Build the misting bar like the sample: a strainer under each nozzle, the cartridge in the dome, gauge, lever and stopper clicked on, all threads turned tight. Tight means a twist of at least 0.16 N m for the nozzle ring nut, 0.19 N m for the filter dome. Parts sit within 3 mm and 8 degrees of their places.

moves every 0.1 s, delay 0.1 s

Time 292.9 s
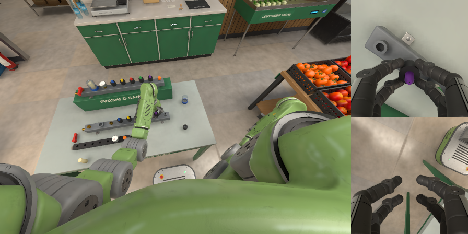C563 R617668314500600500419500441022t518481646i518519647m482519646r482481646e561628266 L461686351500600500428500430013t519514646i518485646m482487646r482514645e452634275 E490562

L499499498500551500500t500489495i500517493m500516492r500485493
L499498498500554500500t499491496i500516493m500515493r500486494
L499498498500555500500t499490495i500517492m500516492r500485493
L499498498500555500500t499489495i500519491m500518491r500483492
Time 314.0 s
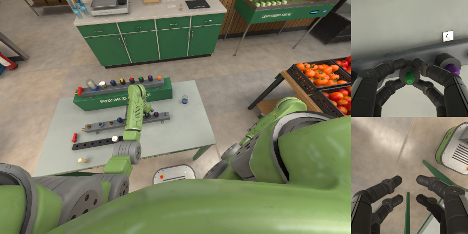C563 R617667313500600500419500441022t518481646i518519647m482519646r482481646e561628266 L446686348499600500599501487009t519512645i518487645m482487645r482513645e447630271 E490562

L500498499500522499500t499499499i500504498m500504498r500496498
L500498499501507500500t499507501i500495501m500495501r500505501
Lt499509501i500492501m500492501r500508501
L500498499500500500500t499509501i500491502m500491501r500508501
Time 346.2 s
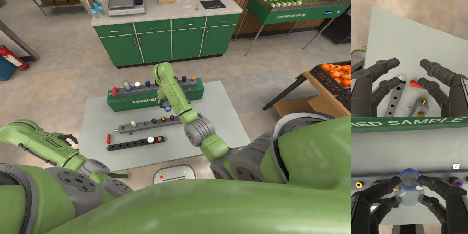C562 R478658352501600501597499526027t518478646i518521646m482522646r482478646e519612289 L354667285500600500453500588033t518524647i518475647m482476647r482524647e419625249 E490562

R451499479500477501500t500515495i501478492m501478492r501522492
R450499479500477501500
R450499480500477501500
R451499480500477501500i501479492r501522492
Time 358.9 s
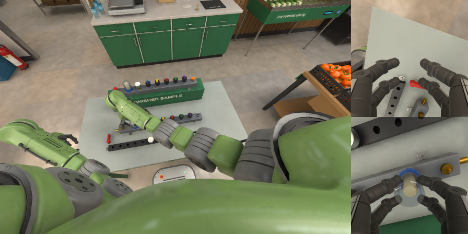C563 R426680330500600500404500528025t520480646i518521646m482520646r482479646e491615288 L354667284500600500453500588033t518524647i518475647m482476647r482524647e420625248 E490562

R501497499500558500500
R501497499500555500500t499519492i501471487m501471487r501528487
R501497499500537500500t499507497i500488496m500488496r500512496
R501497499500516501500t500499500i500500501m500500501r500500501
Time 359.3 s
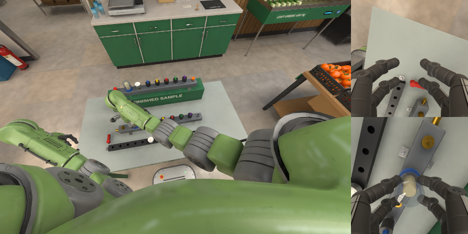C563 R426680330500600500445500584025t520480646i518521646m482521646r482479646e490615288 L354667284500600500453500588033t518524647i518475647m482476647r482524647e420625249 E490562

Rt500499500i500501500m500501500r500499500
Rt500499500i500502500m500502500r500499500
Rt500499499i500502499m500502499r500499499
Rt500496499i500505499m500505499r500496499
Rt499494500i500506500m500507500r500494499
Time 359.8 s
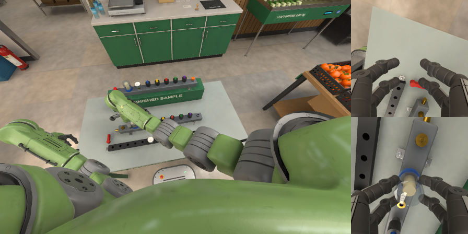C562 R425679331499600500452500587032t520476646i518524646m482524646r482476647e491615288 L354667285500600500453500588033t518524647i518475647m482476647r482524647e419625249 E490562

Rt499494501r500494500
Rt499497501m500503500
R502500499500486500500r500499501
R502500499500464500500
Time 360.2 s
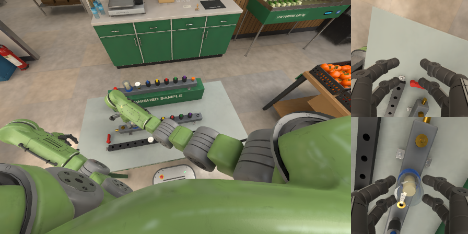C562 R425679331499600500449500586043t519470646i518529646m482530646r482470646e491615288 L354667285500600500453500588033t518524647i518475647m482476647r482524647e420625249 E490562

R502499499500450500500r500501500
R502499499501446500500m500500501
R502500499501446500500
R502499499500446500500
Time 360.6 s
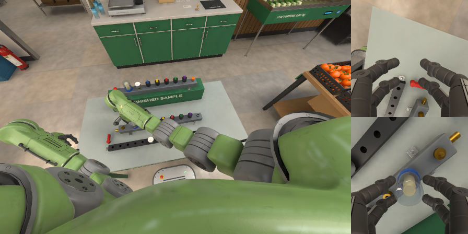C562 R426679331499600500408500539043t519471646i518529646m482530646r482470647e491615288 L354667285500600500453500588033t518524647i518475647m482476647r482524647e420625249 E490562

R502499499500446499500
R501499499500446500500
R501499499500446500500
R502499499500446500500
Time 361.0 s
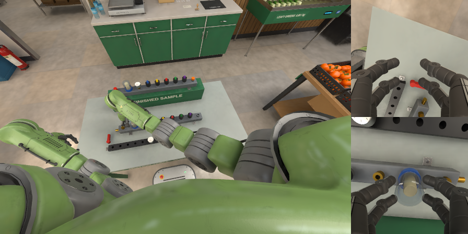C562 R426679331500600500413500450043t519471646i518529646m482530647r482470646e490613288 L354667285500600500453500588033t518524647i518475647m482476647r482524647e420625249 E490562

R501499499500445500500
R502499499500445500500
R501498499500446500500
R502500499500446500500
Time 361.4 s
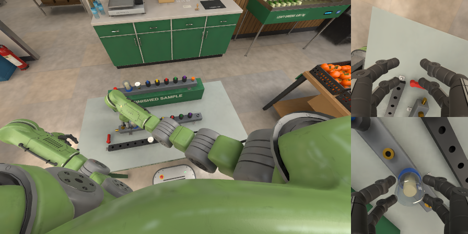C562 R426679331500600500468500405043t519471646i518529646m482530647r482470646e490613288 L354667285500600500453500588033t518524647i518475647m482476647r482524647e420625249 E490562

R501498499500446500500
R502499499500446500500
R501498499500446501500
R502500499500446500500
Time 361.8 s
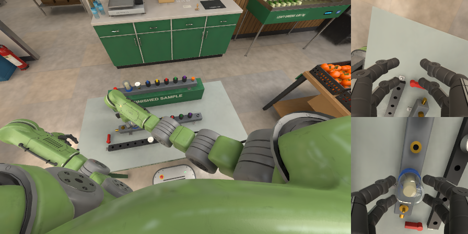C562 R426679331501600500548499412043t519471646i518529646m482530647r482470646e490611288 L354667285500600500453500588033t518524647i518475647m482476647r482524647e420625249 E490562

R501499499501446500500
R501499499500446500500
R501499499500446500500
R501498499500446501500
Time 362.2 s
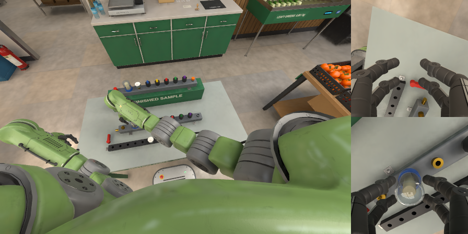C562 R426679331501600500599499485043t519471646i518529646m482530647r482470646e490609288 L354667285500600500453500588033t518524647i518475647m482476647r482524647e419625249 E490562

R502499499500446500500
R502499499500446500500
R502499499500445500500
R502499499500445500500m500499500
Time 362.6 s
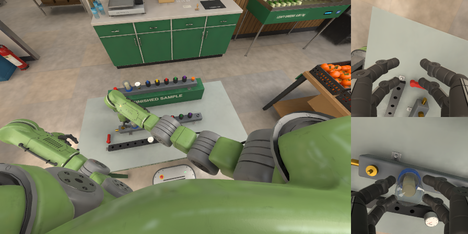C562 R426679331500600500584500554043t519471646i518529646m482530647r482470646e490608288 L354667285500600500453500588033t518524647i518475647m482476647r482524647e419625249 E490562

R501499499500446500500t500506500i500494500m500493500r500506500
R501499499500447500500t500510500i500490500m500494500r500511500
R501499499500460500500t500507500m500494500r500510500
R502499499500482501500t500501500i500495500m500494500r500505500
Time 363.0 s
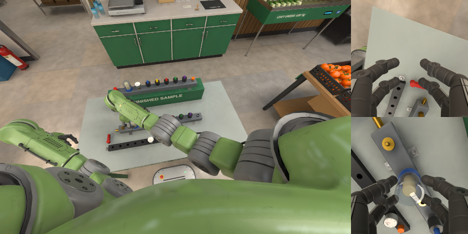C562 R426679331500600500518500598034t519475646i518525646m482525647r482475647e490606288 L354667285500600500453500588033t518524647i518475647m482476647r482524647e420625249 E490562

R502499499500499501500t500508497i500489496m500487496r500512496
R502500500500509500500t500522491i500470486m500468485r500531485
R502499499500524500500t500533483i500456473m500455472r500545472
R502499499500543500500i500458475m500456474
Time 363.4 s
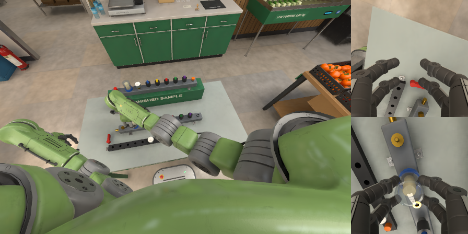C562 R426679331500600500513500599025t519479646i518521646m482522646r482478646e490607288 L354667285500600500453500588033t518524647i518475647m482476647r482524647e420625249 E490562

R501498499500554500500t499529485i500459476m500458475r500543475
R501498499500557500500t498527486i500460478m500459477r500541477
R501498499500557500500t498527487i500461478
R502498499500557500500m500460478r500540478
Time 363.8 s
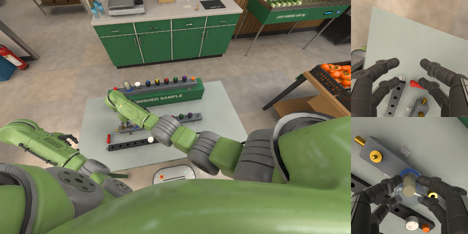C562 R426680331500600500573500568023t520481645i518520645m482521646r482479646e490608288 L354667285500600500453500588033t518524647i518475647m482476647r482524647e420625249 E490562

R502498499501557500500
R501498499501557500500i500461479
R501498499500557500500t498526487
R501498499500557501500
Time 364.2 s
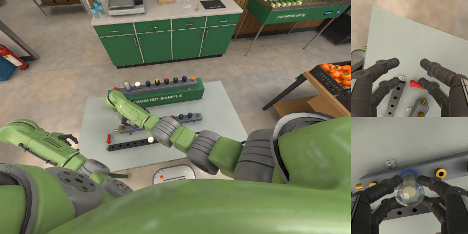C563 R426680331501600500599499489024t520481645i518520645m482521646r482479646e490610288 L354667285500600500453500588033t518524647i518475647m482476647r482524647e420625249 E490562

R501498499500558500500
R501498499500558500500
R501498499500557500500
R501498499501557500500
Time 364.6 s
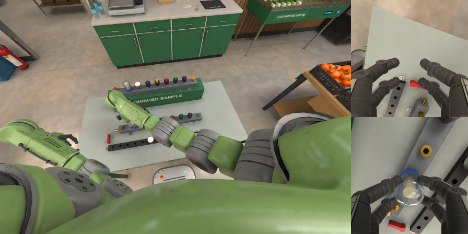C563 R426680330501600500555499417024t519481645i518520645m482522646r482479646e490612288 L354667285500600500453500588033t518524647i518475647m482476647r482524647e419625249 E490562

R501498499501557500500
R501498499500557500500
R501498499500557501500
R501498499500558500500
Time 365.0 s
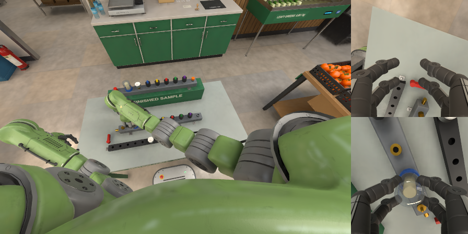C562 R426680330500600500462500407024t519481645i518520645m482521646r482479646e490613288 L354667285500600500453500588033t518524647i518475647m482476647r482524647e419625249 E490562

R501498499500558500500
R501498500500557500500
R501498500500557500500
R501498500501557500500
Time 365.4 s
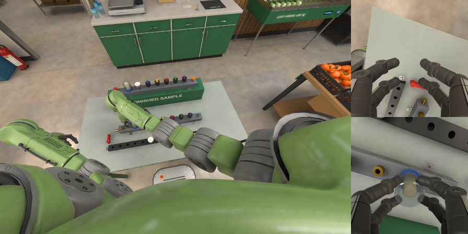C562 R426680330500600499405500469024t519481645i518520645m482521646r482479646e490614288 L354667285500600500453500588033t518524647i518475647m482476647r482524647e419625249 E490562

R501498500501557500500
R501498500500557500500
R501498500500557500500
R502498500500557500500t499526488i501463480m501461479r501538479
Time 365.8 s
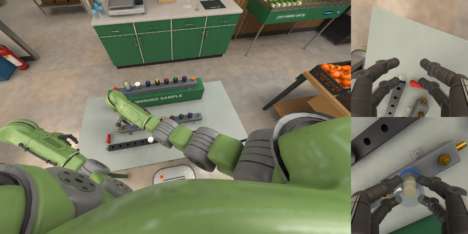C562 R426680331500600500409500542024t519480645i518520645m482521646r482479646e490614288 L354667285500600500453500588033t518524647i518475647m482476647r482524647e419625249 E490562

R502497499501543500500t499513496i501481493m501480493r501520493
R502497499501521500500t500499500i500499500m500499500r500500501
R502498499500507501500i500501500m500501500r500499500
Rt500499500i500501500m500501500r500499500
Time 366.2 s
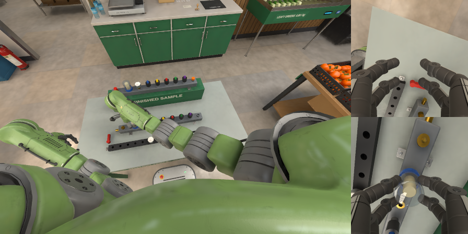C563 R426680330500600500450500587026t520479646i518521646m482522646r482478646e491615288 L354667285500600500453500588033t518524647i518475647m482476647r482524647e420625249 E490562

Rt500499499i500501499m500501499r500499499
Rt500498499i500502499m500502499r500498499
Rt499494500i500506500m500505500r500495500
Rt499493501i500507501m500506500r500494500
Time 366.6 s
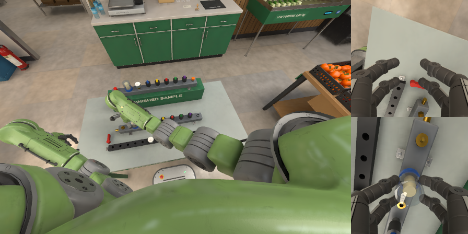C562 R426680331499600500452500587032t520476645i518524645m482525646r482475646e491615288 L354667285500600500453500588033t518524647i518475647m482476647r482524647e420625249 E490562

Rt499495501m500504500
R501499499500491500500i500502501r500498501
R501499499500468500500
R501499499500450500500
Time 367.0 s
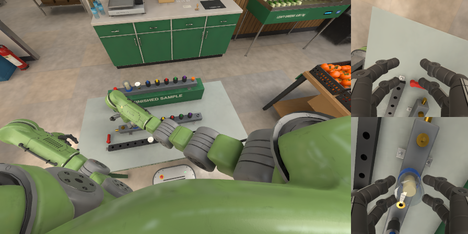C562 R425680331500600500441500581044t519470646i518530647m482530646r482470647e490615288 L354667285500600500453500588033t518524647i518475647m482476647r482524647e419625249 E490562

R502499499500444500500m500500501
R502499499500443500500
R502499499500442500500
R502499499500442500500
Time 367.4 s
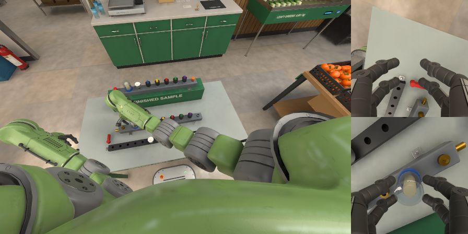C562 R426679331500600500402500521043t519470646i518529647m482530647r482470647e491614288 L354667285500600500453500588033t518524647i518475647m482476647r482524647e420625249 E490562

R501499499500443500500
R501499499500443500500
R501499499501442500500
R501499499501442500500t500504501i500495500m500495500r500505500
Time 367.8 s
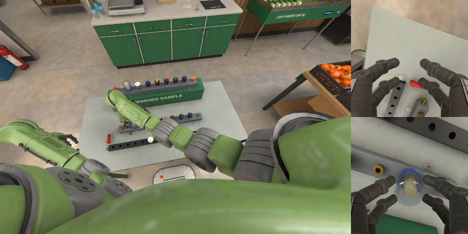C562 R426680331500600499421500438043t519470646i518529647m482530647r482470647e490613288 L354667285500600500453500588033t518524647i518475647m482476647r482524647e420625249 E490562

R502499499500443500500t500509501i500490500m500489500r500506500
R502499499500452500500t500510500i500495500m500494500r500506500
R502499499500474500500t500506500i500495500m500494500r500506500
R501499499500494500500t500504499i500495499m500495499r500505499
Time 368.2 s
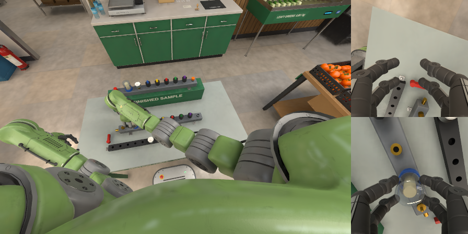C562 R426680331500600500496500400031t519477647i518524647m482523647r482476647e490612288 L354667285500600500453500588033t518524647i518475647m482476647r482524647e420625249 E490562

R501499499500506500500t500513495i500480493m500481493r500518493
R502499499500518500500t500522491i500468486m500469486r500529487
R502499499500535500500t500523490i500468485m500468485r500530486
R501498499500548500500i500469486r500529487
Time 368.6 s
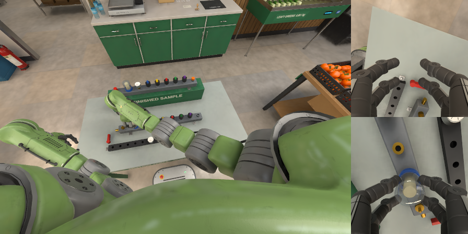C562 R426680331501600500478500402027t519479647i518522646m482521646r482479646e490612288 L354667285500600500453500588033t518524647i518475647m482476647r482524647e420625249 E490562

R502498499500553500500t499521491i500470487m500471487r500528488
R502498499500553501500
R502498499501553500500
R502498499501553500500i500471487r500527488
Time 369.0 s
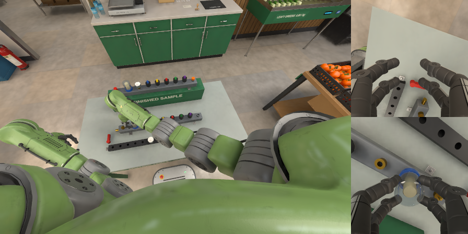C563 R426680330500600499421500438026t520479646i518522646m482520646r482479646e491613288 L354667284500600500453500588033t518524647i518475647m482476647r482524647e420625249 E490562

R502498499500554500500t499520491
R502498499500553501500
R501498499500553500500
R501498499500545500500t498521491i500469486r500528488
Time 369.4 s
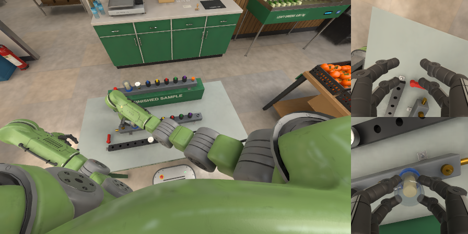C563 R426680331500600500403500524026t520480646i518522646m482521646r482479646e491614288 L354667284500600500453500588033t518524647i518475647m482476647r482524647e420625249 E490562

R501498499500524500500t498520491i500471487m500472487r500527488
R501498499500507500500t499521491i501470486m501470486r501528487
Rt499523490i501468485m501468485r501530486
Rt499524489i501467484m501467484r501531485
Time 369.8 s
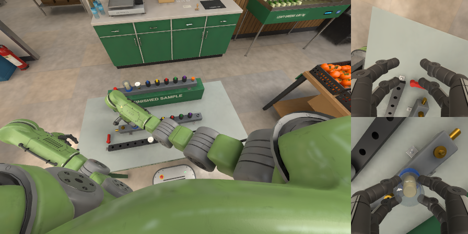C562 R426680331500600499415500553026t519479646i518521646m482521646r482479646e490614288 L354667285500600500453500588033t518524647i518475647m482476647r482524647e420625249 E490562

hold
hold
R501497499
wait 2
R501496499501507501500
R501497499501512500500
R501497499500509500500
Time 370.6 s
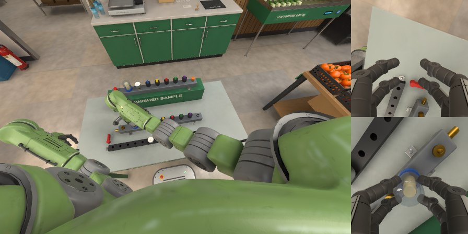C563 R426680330500600500419500559026t519479646i518521646m482521646r482479646e490615288 L354667284500600500453500588033t518524647i518475647m482476647r482524647e420625249 E490562

hold
hold
R501497499500504500500
R501497499500506500500
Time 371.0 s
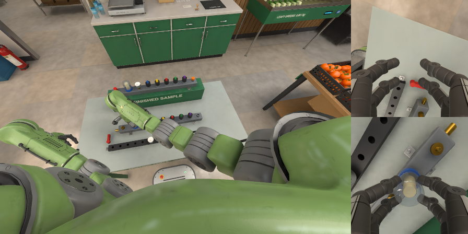C563 R426680330500600500422500563026t519479646i518521646m482521646r482479646e490614288 L354667284500600500453500588033t518524647i518475647m482476647r482524647e420625248 E490562

hold
hold
Rt500519492i500475489m500474489r500524490
R501497499500502500500t500506498i500491497m500491497r500509497
Rt500499500i500501500m500501500r500499500
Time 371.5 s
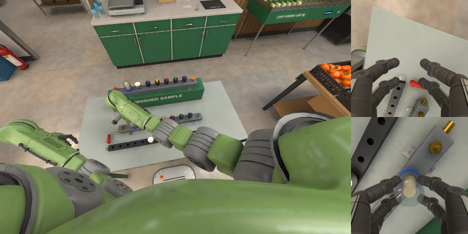C563 R426680330500600500424500564026t519479646i518521646m482521646r482479646e490614288 L354667284500600500453500588033t518524647i518475647m482476647r482524647e420625249 E490562

Rt500499500i500501500m500501500r500499500
Rt500499500i500502500m500501500r500499500
Rt500499500i500502500m500502500r500499500
Rt500495500i500506500m500506500r500495500
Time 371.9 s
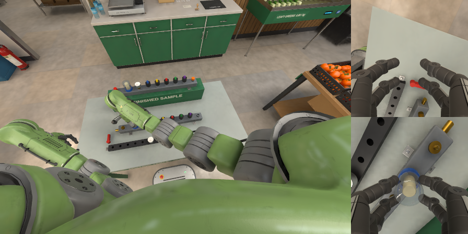C563 R425680331500600500424500566032t519475647i518523646m482523647r482476647e490614288 L354667284500600500453500588033t518524647i518475647m482476647r482524647e420625249 E490562

Rt500494500i500506500m500507500r500494500
Rt500496500m500505500r500494500
Ri500502500r500498500
R502498499
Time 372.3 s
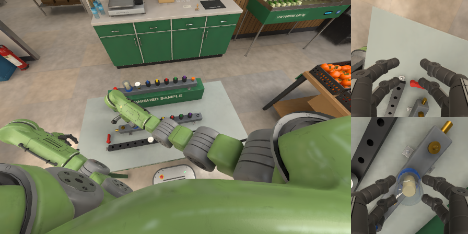C562 R425679331500600500425500566043t519470647i518529646m482529647r482470647e490614288 L354667285500600500453500588033t518524647i518475647m482476647r482524647e420625249 E490562

R502494499
R502489499
R502483499
R503480498501498500500t500499500i500502500m500501500r500499500
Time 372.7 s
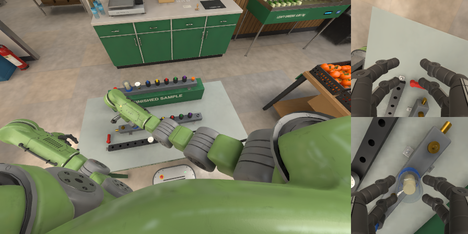C562 R426677331500600499425500566043t519470647i518529646m482530647r482470647e490614288 L354667285500600500453500588033t518524647i518475647m482476647r482524647e420625249 E490562

R509482492500488500500
R517485485500476500500
R526491479500464500500
R532497475500455500500
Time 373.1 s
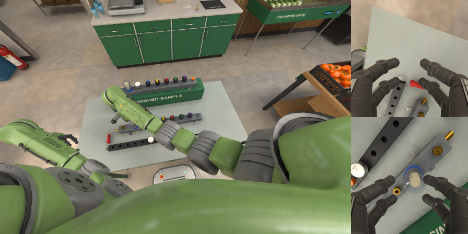C563 R429670328500600500414500551046t519469647i518531646m482530647r482469647e494617285 L354667285500600500453500588033t518524647i518475647m482476647r482524647e420625249 E490562

R534500472500451499500
R533502472500451499500
R532505473499451499500
R531510474499451498500
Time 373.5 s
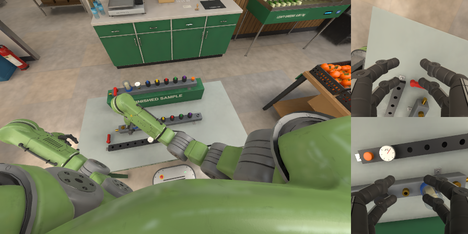C562 R444669316499600500403499475046t519469647i518531646m482530647r482469647e510628274 L354667285500600500453500588033t518524647i518475647m482476647r482524647e419625249 E490562

R527516478500450499500
R521521483500451499500
R514522488500454499500
R507520493500458499500
